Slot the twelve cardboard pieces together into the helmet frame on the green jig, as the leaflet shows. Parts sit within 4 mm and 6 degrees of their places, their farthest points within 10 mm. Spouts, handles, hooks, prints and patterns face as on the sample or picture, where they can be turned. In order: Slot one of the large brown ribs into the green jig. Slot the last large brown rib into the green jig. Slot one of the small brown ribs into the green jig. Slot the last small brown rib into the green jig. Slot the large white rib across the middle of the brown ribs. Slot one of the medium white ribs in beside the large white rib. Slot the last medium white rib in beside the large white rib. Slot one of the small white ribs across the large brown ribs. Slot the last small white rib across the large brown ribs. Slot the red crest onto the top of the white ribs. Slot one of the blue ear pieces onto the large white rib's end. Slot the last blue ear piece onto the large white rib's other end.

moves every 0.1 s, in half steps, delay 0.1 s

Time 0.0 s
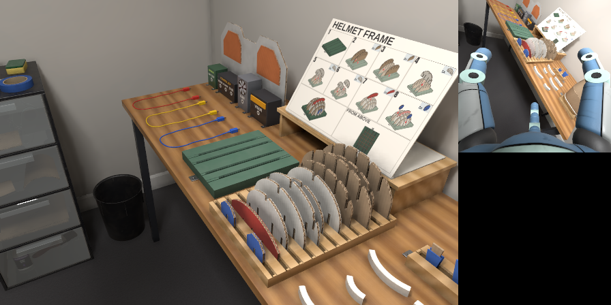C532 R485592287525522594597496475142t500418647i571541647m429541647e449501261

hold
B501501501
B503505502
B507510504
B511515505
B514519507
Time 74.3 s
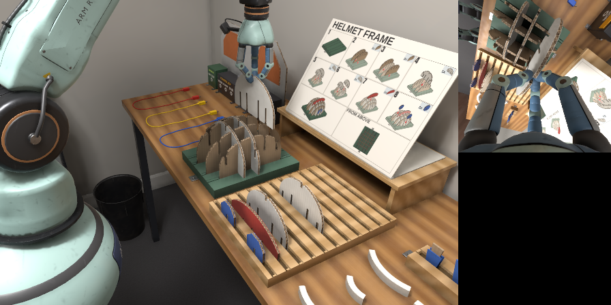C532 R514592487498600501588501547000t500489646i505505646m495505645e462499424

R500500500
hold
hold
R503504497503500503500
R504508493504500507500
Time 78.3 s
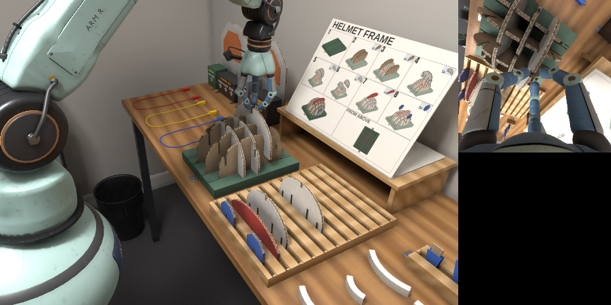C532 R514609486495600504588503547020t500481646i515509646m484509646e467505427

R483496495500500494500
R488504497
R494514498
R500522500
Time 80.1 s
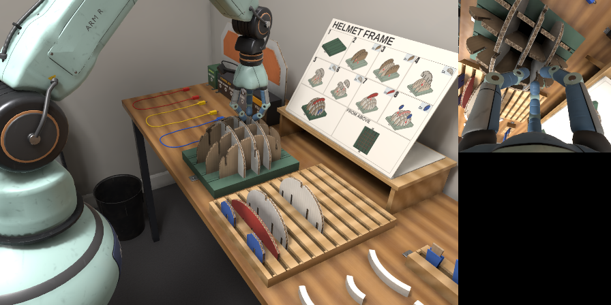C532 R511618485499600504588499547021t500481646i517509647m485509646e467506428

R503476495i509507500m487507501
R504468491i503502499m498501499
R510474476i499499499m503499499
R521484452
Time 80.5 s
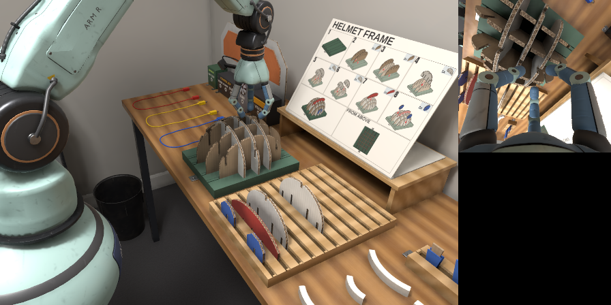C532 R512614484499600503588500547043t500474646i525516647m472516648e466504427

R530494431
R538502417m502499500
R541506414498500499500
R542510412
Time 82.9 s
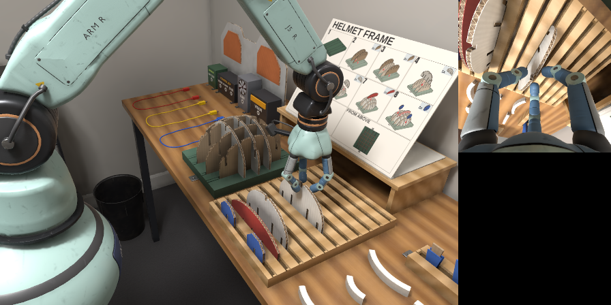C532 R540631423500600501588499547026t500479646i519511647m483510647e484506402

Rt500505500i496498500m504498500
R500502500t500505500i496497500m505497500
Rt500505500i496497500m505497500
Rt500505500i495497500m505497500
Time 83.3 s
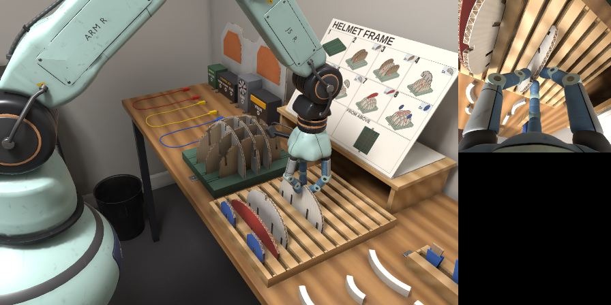C532 R540632423500600501588500547015t500484647i514508647m488507647e484506403

Rt500505500i495498500m505497500
R500498500t500500499i495498500m501499500
R500486500t500499499i495497499
R500470500i495496499
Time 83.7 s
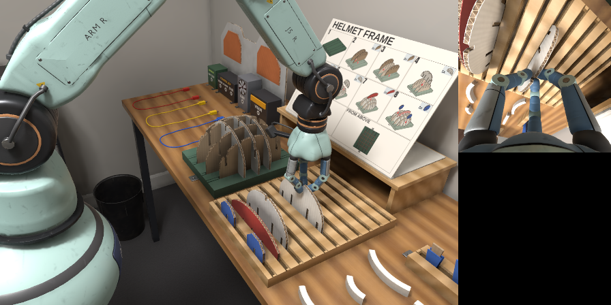C532 R540632423500600501588500547008t500486647i510506647m491506648e484506403

R500454500i495496500m500500499
R499442504t500505498i495496497m507496496
R496424514t500515492i483490487m520489487
R494416523t500524485i473484475m529483476
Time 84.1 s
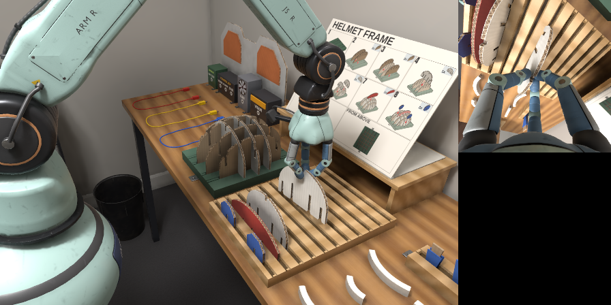C532 R540621424500600501588499547004t500485646i506504647m492505646e480501401

R489416541t500526483i471483471m531482472
R487422559499502502500t500525484i471483473
R483430574m529483474
R481444582
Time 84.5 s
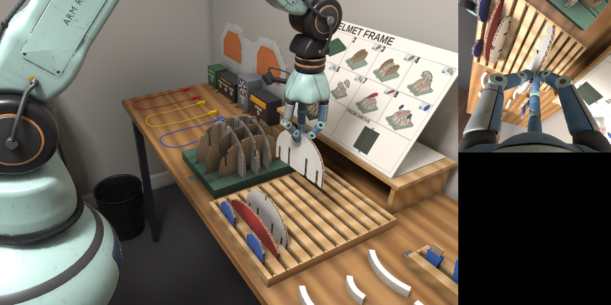C532 R536601437500600501588500547000t500487645i505503645m495504645e470494403

R479458588
R476468593502500501500
R475478597
R475486597502498501500
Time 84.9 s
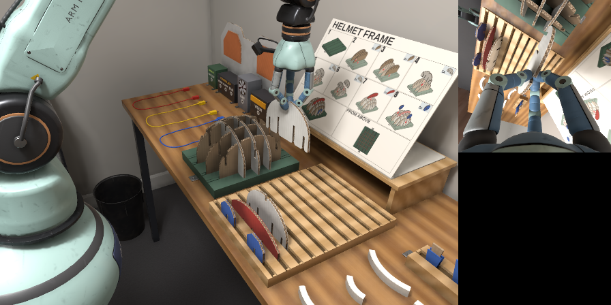C532 R532594454499600501589500547000t500487645i505503645m495504645e467494408

R475496597
R475502597
R477510595502500501500
R479516590t500524485
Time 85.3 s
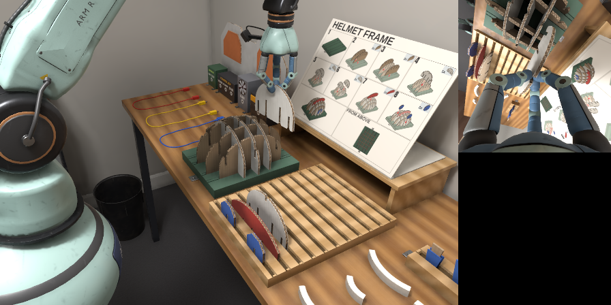C532 R526593475499600501588500547000t500487645i505503645m495504645e467499418

R484520570
R486524552
R491524533
R495520517
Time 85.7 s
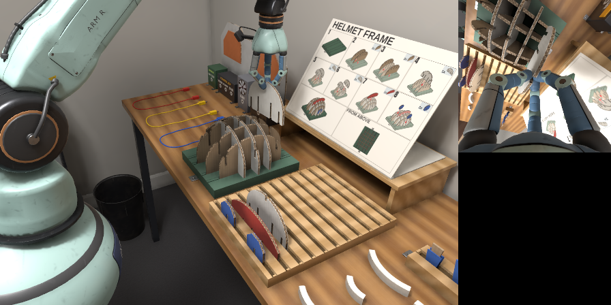C532 R522597490498600501588501547000t500487645i505503645m495503645e468506427

R498512508
hold
hold
hold
R504504499506504502500
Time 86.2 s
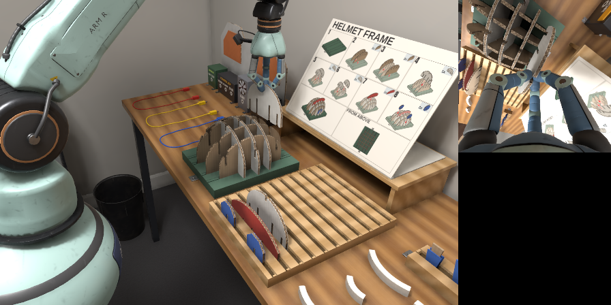C532 R522600491499600502588500547000t500487645i505503645m495503645e469508429

R507508498510508503500
R505512497
R500514500
R499516502
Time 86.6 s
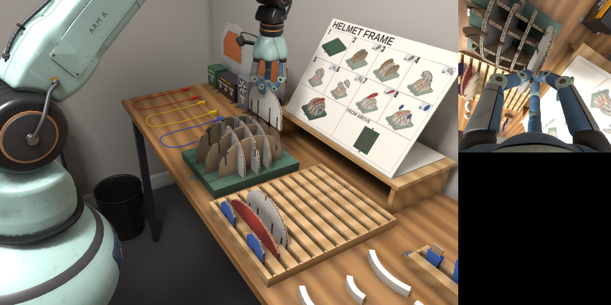C532 R523602491498600506590499544000t500487645i505503645m495503645e470508428

R500518500
R501522498
R500526500
R500528500
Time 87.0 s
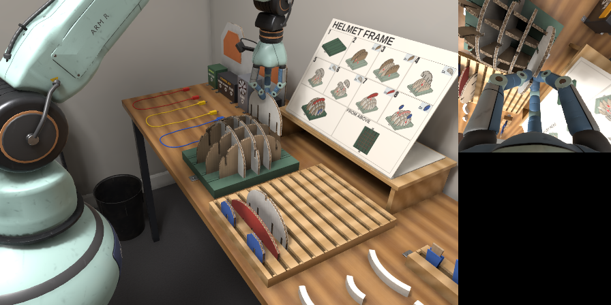C532 R523606491498600506590499544000t500487645i505503645m495503645e470509429

R500528500
R500530500
R500532500
R500532500
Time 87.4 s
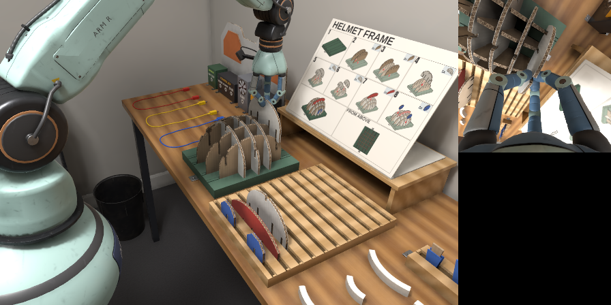C532 R523611491498600506590499544000t500487645i505503645m495503645e472511430

R500532500
R500530500
R500530500
R500524500
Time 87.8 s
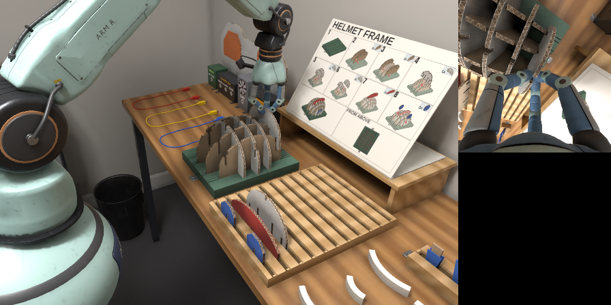C532 R523618491498600506590499544000t500488645i504503645m497504644e473514431

R500516500
R500510500
hold
hold
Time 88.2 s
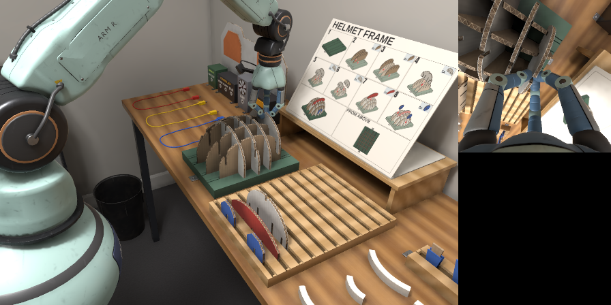C532 R523620491498600506590499544000t500487645i505503645m496503645e474515432

hold
Rt500513494i484491489m515491489
Rt500499500i499500500m501500500
Rt500498500i502501500m498501500
Rt500496500i503502500m497502500
Rt500494500i507504500m492504500
Rt500493500i507504500m492504500
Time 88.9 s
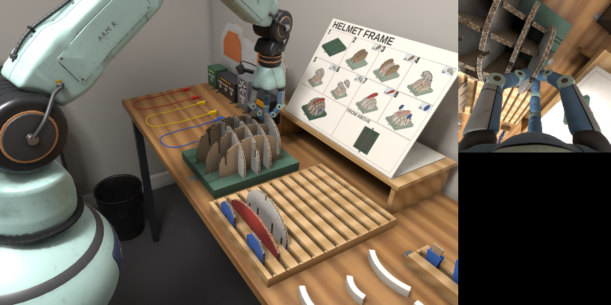C532 R523621491498600506590499544007t500484646i508505646m493505645e474515432

Rt500497500i507504500m492503501
Rt500501500
R500496500t500503501i502501501m497501501
R500490500
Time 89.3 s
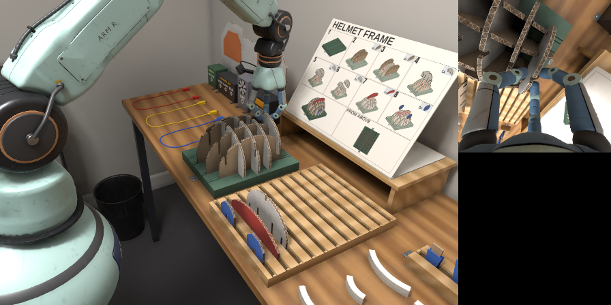C532 R523621491498600506590499544020t500480646i515509646m485509646e474515432

R502480501
R502468501
R498468499496498507500
R494478498487496517500
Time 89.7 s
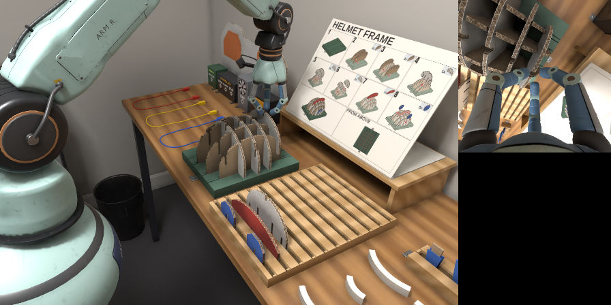C532 R523615491497600506590500544020t500482647i516509647m484509646e473513431

R493492496481496524500
R492498498481496526500
R492506498486496521500
R497514497
